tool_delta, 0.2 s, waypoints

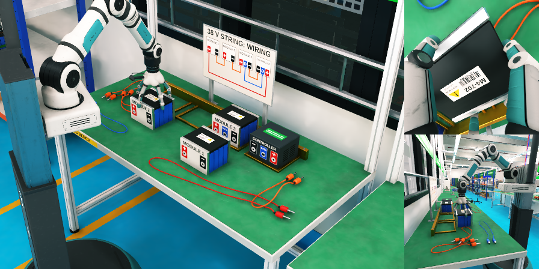R -220 1292 2296, -1 100 1, 70 0 71, 139, tips 0 -92 145, 81 -25 147, 36 61 150, -35 61 150, -90 -28 143. Base. Camera 1394, 0 54 84, 100 -1 0

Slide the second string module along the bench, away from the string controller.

R502511501500499500485t500527507i472508505m489476501r507475501l535509508 B500500500
